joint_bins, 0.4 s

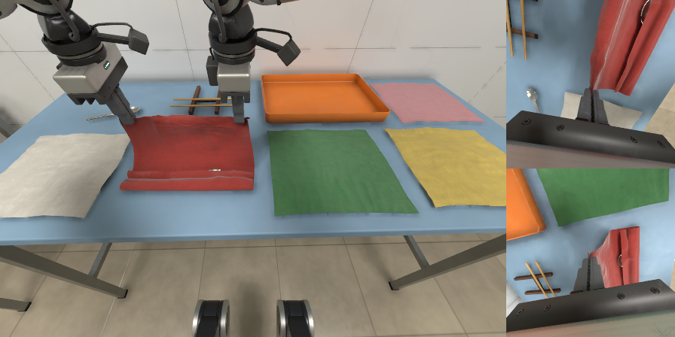R joints 118 5 -110 81 -66 77 -22, 467 29 115, 13 0 -99, -99 -2 -13, 2. L joints 119 54 -110 103 -78 85 -43, 462 259 114, 13 0 -99, -99 -2 -13, 2. Torso joints 254. Base. Head 0 49. Camera 118 0 344, 66 0 -75, 0 -100 0

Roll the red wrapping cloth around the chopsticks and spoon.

152 136 128 174 124 116 163 7 150 153 126 174 123 129 150 7 127 128 128 128 128 128
